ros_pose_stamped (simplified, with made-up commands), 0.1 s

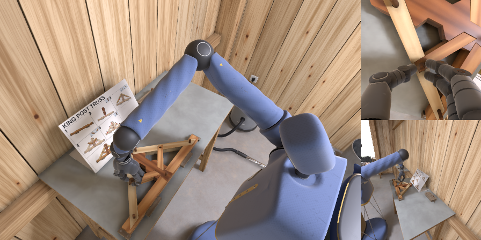R 592 246 59, -6 -4 -100, -89 -45 7, 16, tips 0 -20 176, 15 19 178, -15 18 178. Base. Camera 192 523 1024, 36 -56 -74, -78 -62 10
pose: {position: {x: 0.5922, y: 0.2464, z: 0.0591}, orientation: {x: 0.853, y: -0.522, z: -0.013, w: 0.033}}
gripper: {position: 0.0165}
thumb: {thumb_x: 0.0000, thumb_y: -0.0202, thumb_z: 0.1764}
index: {index_x: 0.0152, index_y: 0.0189, index_z: 0.1779}
middle: {middle_x: -0.0152, middle_y: 0.0185, middle_z: 0.1781}
base: {forward: 0.0000, left: 0.0000, turn_left: 0.000}

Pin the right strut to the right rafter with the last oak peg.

pose: {position: {x: 0.5927, y: 0.2465, z: 0.0650}, orientation: {x: 0.853, y: -0.522, z: -0.013, w: 0.033}}
gripper: {position: 0.0161}
thumb: {thumb_x: 0.0000, thumb_y: -0.0205, thumb_z: 0.1763}
index: {index_x: 0.0152, index_y: 0.0196, index_z: 0.1786}
middle: {middle_x: -0.0152, middle_y: 0.0181, middle_z: 0.1779}
